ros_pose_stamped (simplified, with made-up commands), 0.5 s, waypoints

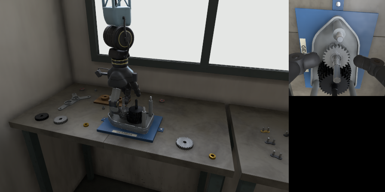R 519 298 81, 2 1 -100, 82 57 3, 57, tips 0 -41 163, 30 117 163, 0 39 166, -30 117 164. Camera 147 -300 463, 57 70 -43, 78 -63 1
pose: {position: {x: 0.5191, y: 0.2976, z: 0.0808}, orientation: {x: 0.465, y: 0.885, z: 0.011, w: 0.007}}
gripper: {position: 0.0565}
thumb: {thumb_x: 0.0000, thumb_y: -0.0411, thumb_z: 0.1632}
index: {index_x: 0.0303, index_y: 0.1168, index_z: 0.1634}
middle: {middle_x: 0.0000, middle_y: 0.0388, middle_z: 0.1658}
ring: {ring_x: -0.0303, ring_y: 0.1167, ring_z: 0.1636}

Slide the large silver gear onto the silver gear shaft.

pose: {position: {x: 0.4619, y: 0.3503, z: 0.1411}, orientation: {x: 0.480, y: 0.877, z: 0.009, w: 0.006}}
gripper: {position: 0.0568}
thumb: {thumb_x: 0.0000, thumb_y: -0.0410, thumb_z: 0.1640}
index: {index_x: 0.0303, index_y: 0.1244, index_z: 0.1579}
middle: {middle_x: 0.0000, middle_y: 0.0386, middle_z: 0.1665}
ring: {ring_x: -0.0303, ring_y: 0.1240, ring_z: 0.1577}
